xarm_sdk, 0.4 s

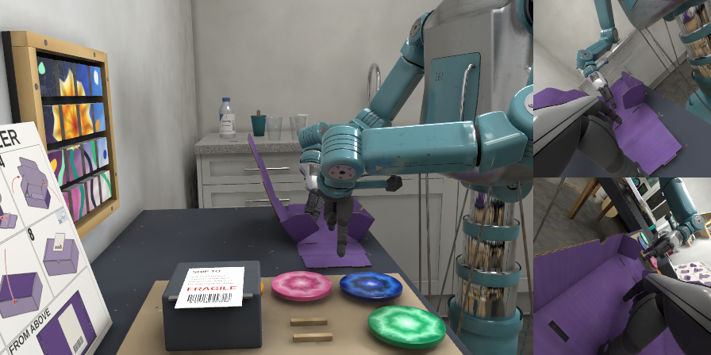R 434 -74 16, 22 -3 -98, 11 99 0, 55, tips 14 -1 124, 13 94 125, 7 43 73. L 443 167 52, -2 -16 -99, 12 98 -16, 62, tips 15 8 124, 15 -95 125, 6 -44 74. Base. Camera 690 958 322, -14 -97 -18, -99 15 -2
right.set_servo_cartesian([434.4, -73.5, 15.9, -179.9, 12.8, 173.5])
right.set_gripper_position(489)
right.move_thumb(13.8, -1.3, 124.1)
right.move_index(12.9, 94.4, 125.1)
right.move_middle(6.5, 43.4, 72.8)
left.set_servo_cartesian([443.4, 167.2, 51.7, -171.0, 0.2, 173.0])
left.set_gripper_position(549)
left.move_thumb(14.9, 7.7, 124.1)
left.move_index(14.8, -94.9, 125.0)
left.move_middle(5.7, -43.6, 74.5)
base.move(0.0, 0.0, 0.0)

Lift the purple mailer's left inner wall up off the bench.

right.set_servo_cartesian([432.9, -76.6, 4.5, -179.0, 12.2, 173.8])
right.move_thumb(15.0, -1.4, 124.2)
right.move_index(14.9, 94.9, 125.4)
right.move_middle(6.5, 43.4, 72.1)
left.set_servo_cartesian([446.1, 180.8, 35.2, -171.0, 0.1, 173.1])
left.set_gripper_position(323)
left.move_thumb(14.9, -11.5, 112.3)
left.move_index(15.1, -81.2, 110.9)
left.move_middle(5.7, -43.6, 74.4)
base.move(0.1, 0.0, 0.0)
